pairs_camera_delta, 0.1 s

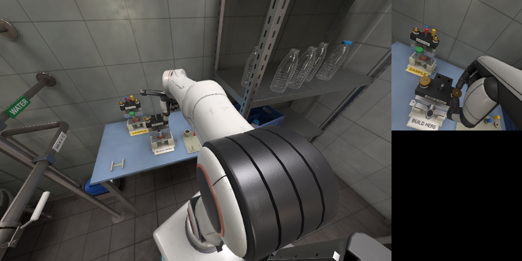R -169 -73 716, -20 73 66, -20 -69 70, 11, tips 25 43 154, 25 87 157, 9 64 89, -15 60 79, -31 60 72. Base. Camera 1461, 0 -71 -70

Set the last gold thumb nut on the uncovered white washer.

position x=+1 y=+0 z=+0 grip=+4 thumb thumb_x=+0 thumb_y=-3 thumb_z=+1 index index_x=+0 index_y=+3 index_z=+0 middle middle_x=+0 middle_y=+0 middle_z=+0 ring ring_x=+0 ring_y=+0 ring_z=+0 little little_x=+1 little_y=+0 little_z=+0 | base forward=+0 left=+0 turn_left=+0.0
